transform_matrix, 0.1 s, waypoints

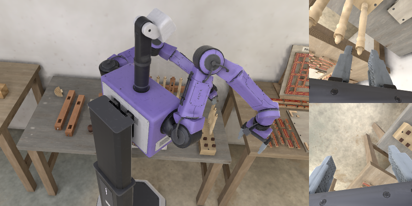R 353 -414 390, 0 0 -100, 0 100 0, 94. L 579 -59 257, 45 -12 -88, 26 97 0, 30. Base. Camera -478 -581 1276, 52 49 -69, 73 -68 7
right matrix: -1.000 0.000 0.000 0.353 0.000 1.000 0.000 -0.414 0.000 0.000 -1.000 0.390; gripper: 0.094
left matrix: -0.854 0.257 0.452 0.579 0.227 0.966 -0.121 -0.059 -0.468 -0.001 -0.884 0.257; gripper: 0.030
base: 0.000 0.000 0.000

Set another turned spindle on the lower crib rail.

left matrix: -0.855 0.254 0.453 0.582 0.223 0.967 -0.122 -0.061 -0.469 -0.003 -0.883 0.251
base: 0.001 0.000 -0.001
